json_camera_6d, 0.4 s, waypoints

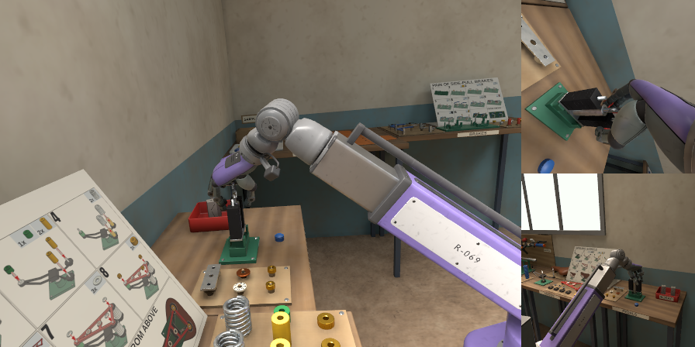R -58 65 742, 11 73 68, -99 7 8, 38, tips 15 20 122, 24 73 123, 6 74 123, -8 31 77, -18 31 68. Base. Camera 1181, -9 -96 -26
{"arm": {"position": [-0.058, 0.065, 0.742], "rotation": [-0.012, 0.685, -0.728, -0.994, 0.071, 0.083], "gripper": 0.038, "thumb": [0.015, 0.020, 0.122], "index": [0.024, 0.073, 0.123], "middle": [0.006, 0.074, 0.123], "ring": [-0.008, 0.031, 0.077], "little": [-0.018, 0.031, 0.068]}, "base": [0.000, 0.000, 0.000]}

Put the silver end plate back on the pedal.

{"arm": {"position": [-0.064, 0.022, 0.720], "rotation": [-0.018, 0.642, -0.767, -0.994, 0.070, 0.082], "gripper": 0.038, "thumb": [0.015, 0.021, 0.122], "index": [0.024, 0.073, 0.123], "middle": [0.006, 0.074, 0.123], "ring": [-0.009, 0.032, 0.078], "little": [-0.018, 0.032, 0.070]}, "base": [0.000, 0.000, 0.000]}
